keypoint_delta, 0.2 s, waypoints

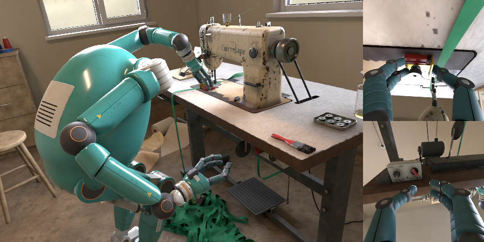R 80 481 743, 80 -14 59, -59 0 80, 26, tips 0 -22 145, 12 21 147, -12 21 147. L 72 364 1255, 41 89 18, -44 2 90, 46, tips 0 23 143, 12 -43 147, -12 -37 147. Base. Camera 1150, -4 40 92, 99 11 0

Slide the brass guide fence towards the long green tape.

R500500501502499495497499503t500500501i500500500m500500500 L498502507504499492492501519t500488496i500528495m500523495 B500500500
